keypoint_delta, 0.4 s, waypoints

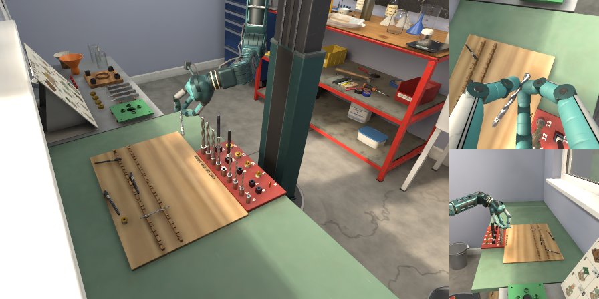R -136 487 878, -58 78 23, 79 49 37, 2, tips 0 -15 153, 6 3 149, -6 3 149. Base. Camera 657, 1 60 80, 100 -1 0

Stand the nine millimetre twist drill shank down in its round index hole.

R575499455430399417406407463t500526485i479487484m522487483 B500500500
